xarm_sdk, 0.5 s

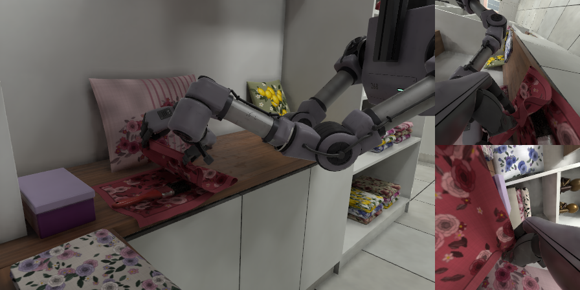R 765 -157 109, 52 -41 -75, 75 64 18, 0, tips 14 43 124, 21 55 125, 5 45 63, -12 43 56, -28 40 51. L 626 7 111, 37 -55 -74, 69 70 -18, 3, tips 14 -25 124, 20 -40 121, 5 -45 63, -12 -43 55, -28 -40 51. Base. Camera 646 817 376, -11 -96 -27, -99 11 1
right.set_servo_cartesian([765.0, -157.4, 109.5, 166.6, 39.7, 121.8])
right.set_gripper_position(0)
right.move_thumb(13.7, 43.3, 124.3)
right.move_index(21.2, 55.4, 125.3)
right.move_middle(5.0, 45.4, 63.0)
right.move_ring(-11.8, 43.3, 55.9)
right.move_little(-27.8, 40.2, 51.2)
left.set_servo_cartesian([625.7, 6.8, 111.3, -166.7, 40.1, 144.2])
left.set_gripper_position(22)
left.move_thumb(14.0, -24.7, 123.7)
left.move_index(19.8, -39.7, 121.5)
left.move_middle(5.0, -44.7, 62.9)
left.move_ring(-11.8, -42.9, 55.4)
left.move_little(-27.8, -40.4, 50.7)
base.move(0.0, 0.0, 0.0)

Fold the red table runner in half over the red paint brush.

right.set_servo_cartesian([764.5, -159.9, 109.3, 166.7, 39.8, 121.9])
right.move_thumb(15.9, 53.3, 120.1)
right.move_index(20.3, 45.6, 121.5)
right.move_ring(-11.7, 43.3, 55.8)
right.move_little(-27.5, 40.3, 51.2)
left.set_servo_cartesian([624.9, 4.9, 111.2, -166.6, 40.1, 144.2])
left.set_gripper_position(0)
left.move_thumb(15.7, -29.6, 123.1)
left.move_index(19.8, -38.2, 120.8)
left.move_middle(5.0, -44.2, 63.2)
left.move_ring(-11.6, -42.7, 55.5)
left.move_little(-27.4, -39.7, 51.2)
base.move(53.5, 45.2, -0.1)
